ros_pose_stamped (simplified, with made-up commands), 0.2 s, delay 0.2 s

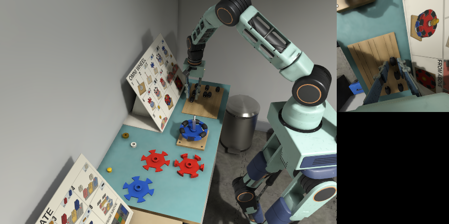R 331 -433 50, 0 0 -100, 92 -39 1, 31. Base. Camera 603 796 996, -10 -76 -65, -99 12 0
pose: {position: {x: 0.3307, y: -0.4325, z: 0.0500}, orientation: {x: 0.832, y: 0.554, z: 0.000, w: 0.003}}
gripper: {position: 0.0308}
base: {forward: 0.0000, left: 0.0000, turn_left: 0.000}

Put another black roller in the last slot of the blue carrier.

pose: {position: {x: 0.3315, y: -0.4325, z: 0.0347}, orientation: {x: 0.832, y: 0.554, z: 0.000, w: 0.004}}
